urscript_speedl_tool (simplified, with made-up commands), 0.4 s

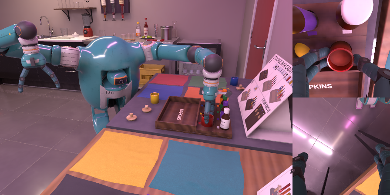R -470 293 856, 0 100 0, 93 0 37, 126, tips 0 -75 146, 12 74 147, -12 74 147. L 253 427 792, 0 100 0, -39 0 -92, 43, tips 0 30 145, 12 -30 146, -12 -30 147. Base. Camera 485, -1 38 92, 100 2 0

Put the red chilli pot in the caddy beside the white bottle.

right: speedl(in_tool([0.000, 0.000, 0.000, 0.00, 0.00, 0.00]), a=5)
right: rq_move(0)
right: set_thumb([0.000, 0.000, 0.000])
right: set_index([0.000, 0.000, 0.000])
right: set_middle([0.000, 0.000, 0.000])
left: speedl(in_tool([0.001, -0.002, 0.022, 0.00, 0.00, 0.00]), a=5)
left: rq_move(200)
left: set_thumb([0.000, 0.000, 0.000])
left: set_index([0.000, 0.000, 0.000])
left: set_middle([0.000, 0.000, 0.000])
set_base([0.000, 0.000, 0.000])
